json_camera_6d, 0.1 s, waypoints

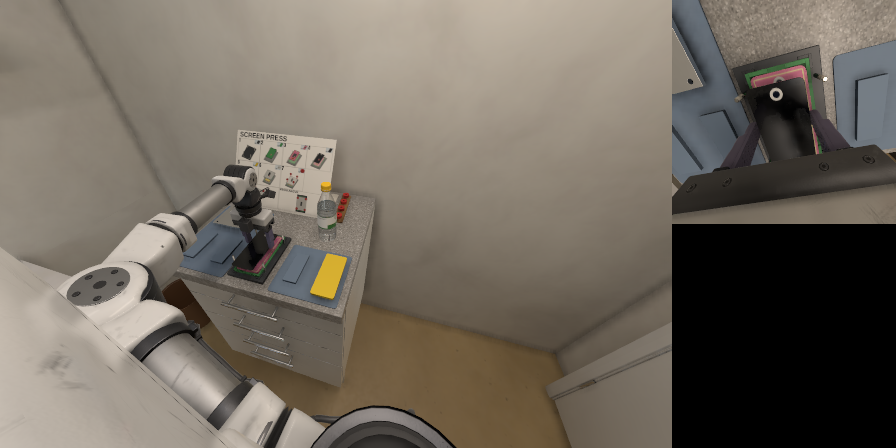R -243 55 713, 0 76 65, 96 19 -22, 70. Base. Camera 554, 0 -77 -64
{"arm": {"position": [-0.243, 0.055, 0.713], "rotation": [0.293, -0.618, 0.729, 0.956, 0.192, -0.221], "gripper": 0.070}, "base": [0.000, 0.000, 0.000]}

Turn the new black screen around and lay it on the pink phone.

{"arm": {"position": [-0.243, 0.063, 0.720], "rotation": [0.300, -0.616, 0.728, 0.954, 0.197, -0.227], "gripper": 0.066}, "base": [0.000, 0.000, 0.000]}
